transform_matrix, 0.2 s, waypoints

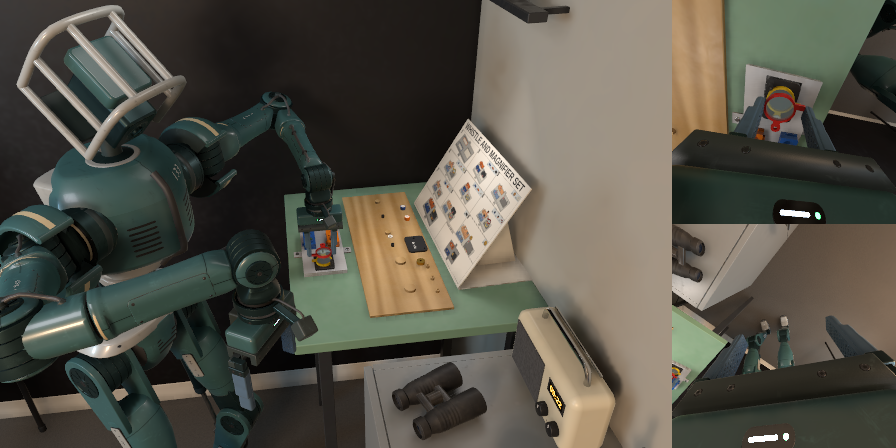R 495 -223 260, 0 0 -100, 0 -100 0, 110. L 282 349 54, -1 0 -100, -85 -52 1, 52. Base. Camera 871 -718 904, -38 75 -54, 90 43 -4
right matrix: 1.000 0.000 0.000 0.495 0.000 -1.000 0.000 -0.223 0.000 0.000 -1.000 0.260; gripper: 0.110
left matrix: 0.522 -0.853 -0.005 0.282 -0.853 -0.522 -0.004 0.349 0.001 0.006 -1.000 0.054; gripper: 0.052
base: 0.000 0.000 0.000

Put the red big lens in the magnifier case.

left matrix: 0.523 -0.853 -0.004 0.281 -0.853 -0.523 -0.004 0.349 0.001 0.006 -1.000 0.036; gripper: 0.048
base: -0.001 0.001 0.001
